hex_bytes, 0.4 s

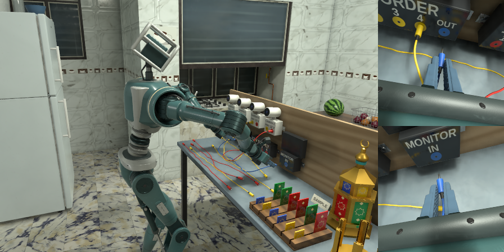R 427 577 1250, 74 61 29, 36 1 -93, 11. L 281 580 1652, 74 61 28, 35 1 -94, 11. Base. Camera 663, 0 29 96, 100 0 0

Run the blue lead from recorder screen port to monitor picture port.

8AA7FE98D80A8017F0FF6890801939800800800FFF800800800
